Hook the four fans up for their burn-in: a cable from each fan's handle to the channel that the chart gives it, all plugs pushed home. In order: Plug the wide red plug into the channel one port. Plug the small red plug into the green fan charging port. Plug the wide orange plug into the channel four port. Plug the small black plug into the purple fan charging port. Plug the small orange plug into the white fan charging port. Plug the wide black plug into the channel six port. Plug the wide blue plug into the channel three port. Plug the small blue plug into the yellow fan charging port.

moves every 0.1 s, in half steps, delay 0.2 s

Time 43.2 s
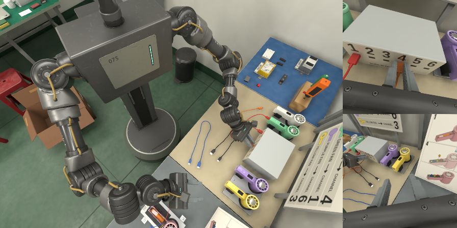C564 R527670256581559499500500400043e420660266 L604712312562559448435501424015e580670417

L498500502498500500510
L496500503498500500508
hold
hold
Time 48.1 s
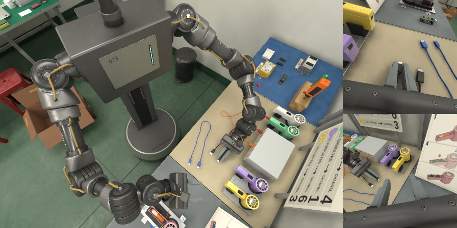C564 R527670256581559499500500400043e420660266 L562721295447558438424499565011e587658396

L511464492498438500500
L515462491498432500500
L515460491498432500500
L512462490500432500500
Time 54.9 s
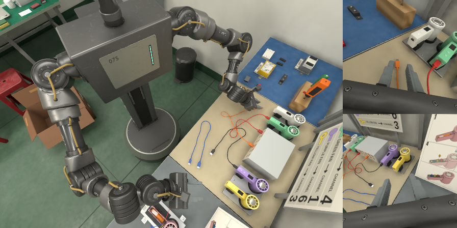C564 R527670256581559499500500400043e420660266 L629713373582557501501500400028e589654435

hold
L506506497
L512514498
L520526498500502498500
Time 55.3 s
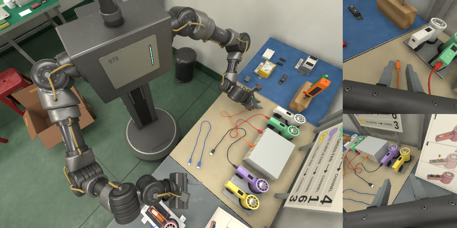C564 R527670256581559499500500400043e420660266 L629713373582558501501500400028e587655436

L527532501
L523532502
L516524501e471530507
L508514501
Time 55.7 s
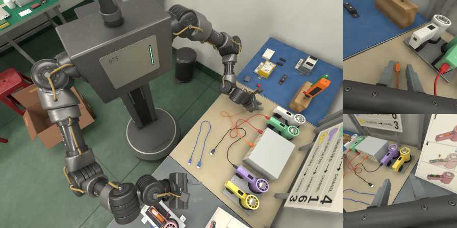C564 R527670256581559499500500400043e420660266 L634719373582557501501500400028e580664440

L504510501
L502506500500500500500
L500506498500500500472
hold
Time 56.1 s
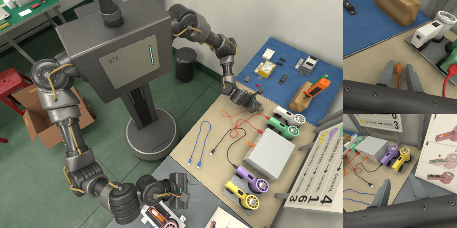C564 R527670256581559499500500400043e420660266 L636722374582557500501500400028e576668441

hold
hold
hold
hold
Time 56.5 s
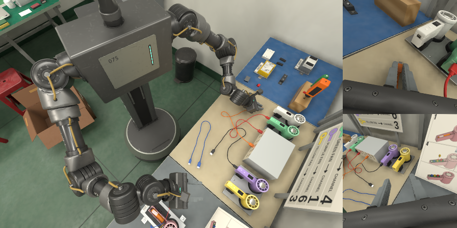C564 R527670256581559499500500400043e420660266 L635722374582557501501500400011e576668441

L500500500
L500492500
L500480498500504502500
L503458495500518500500
L505442493500536500500
L510434498500548498500
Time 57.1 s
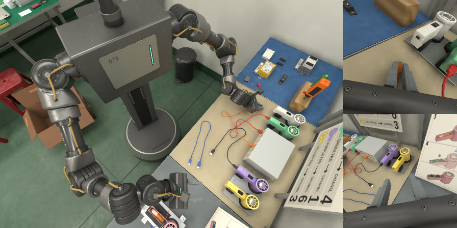C564 R527670256581559499500500400043e420660266 L636721373582557500500500400011e576667442

L513440504500554500500e487444596
L522462508500558500500e506422580
L530486511500560502500e523406561
L533506500500554502500
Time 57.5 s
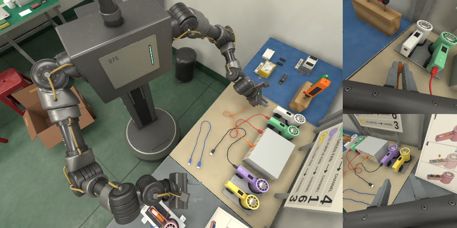C564 R527670256581559499500500400043e420660266 L638709373579556477472500404011e574660458

L528516485500542502500
L523516480500526500500
L517510483500512500500
L508504490
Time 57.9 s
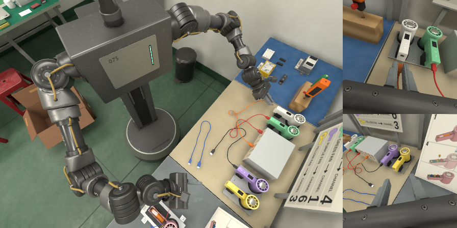C564 R527670256581559499500500400043e420660266 L644708373565557450439500421011e578647465

hold
hold
hold
hold
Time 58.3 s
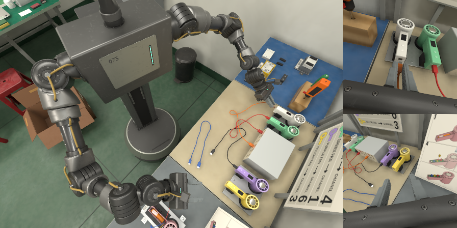C564 R527670256581559499500500400043e420660266 L646710370563557447435500424011e579647463

L502500500
L506500497
L507500495
L509500494
L509500492
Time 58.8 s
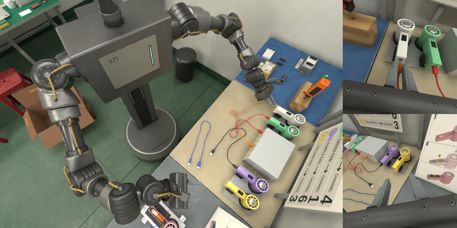C564 R527670256581559499500500400043e420660266 L647710370563557447435500424011e579648463

L509500492
L510500490
L512500490
L514500489
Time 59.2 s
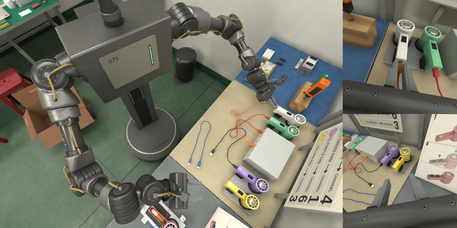C564 R527670256581559499500500400043e420660266 L648710369563557447435500424011e579649461

L516500487
L520500486
L522500484
L502502498500500500500
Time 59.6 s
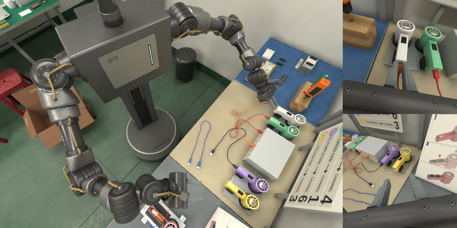C564 R527670256581559499500499400043e420660266 L649710368562558447435501424011e580649460

hold
L502504498
hold
hold
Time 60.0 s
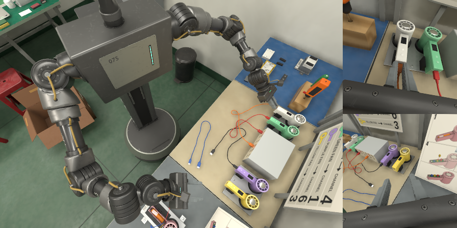C564 R527670256581559499500500400043e420660266 L649710368562558448435501424011e580649460

L504500497
R504502499 L504500499498500498500
L498500502
L495498505498498498510
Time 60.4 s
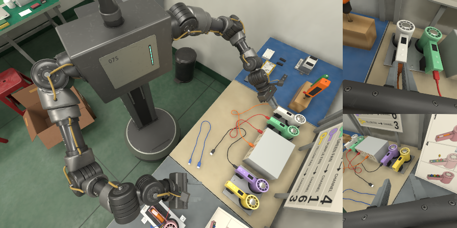C564 R527670256581559499500500400043e420660266 L649710368562558447435500424011e580649460

L493498505500500500507
hold
hold
L498498500
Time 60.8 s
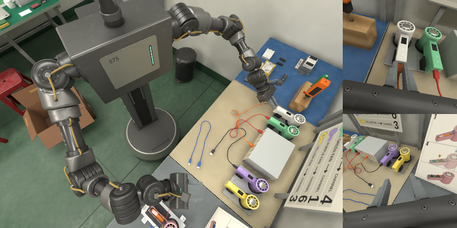C564 R528671256581559499500500400043e420660266 L648710369563557447435500424018e580649461

R500500500 L495492505
L489482506
L468470502500506500500
L445464490500516500503
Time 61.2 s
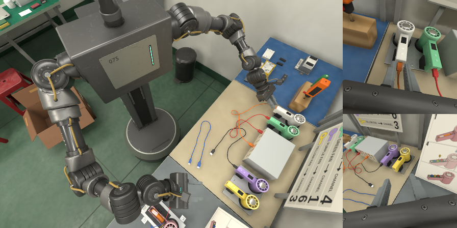C564 R528671256581559499500500400043e420660266 L647709369562557447435500424018e580648462

R496500499 L422472463500532500500
R498500498 L407486437500544500504
L399496425500550500500
L397498423500552500500
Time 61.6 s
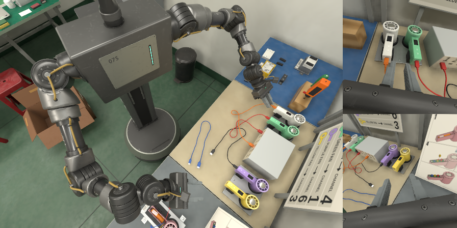C564 R527670256581559499500500400043e420660266 L636703365554557438425500434022e581640465

L397498423500552502500
L395498423500554502504
L393500424500554500500
L396504427500554500500
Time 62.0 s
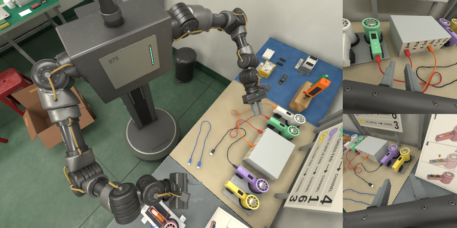C564 R527670256581559499500500400043e420660266 L615702349529558424407500464026e583641462

L394510428502554500500
L396514429502552502503
L394520428500554502500
L396524429500554500500
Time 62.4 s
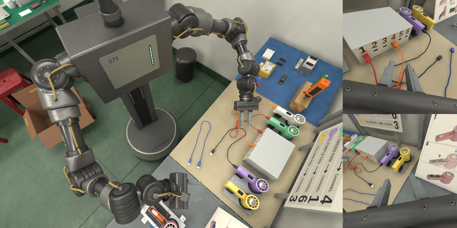C564 R527670256581559499500500400043e420660266 L594704335500558419400501500029e584648453

L399526433500552500500
L401528436502550500503
L411526443502546500500
L420522449502542500500
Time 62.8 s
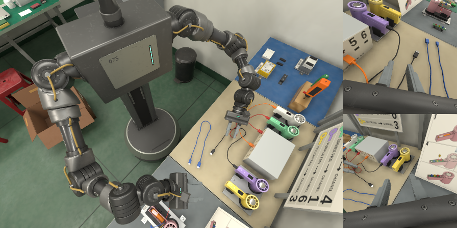C564 R527670256581559499500500400043e420660266 L573709320471558424407501536032e585658437

L443516464500532500500
L464510478500520500500
L482506491
hold
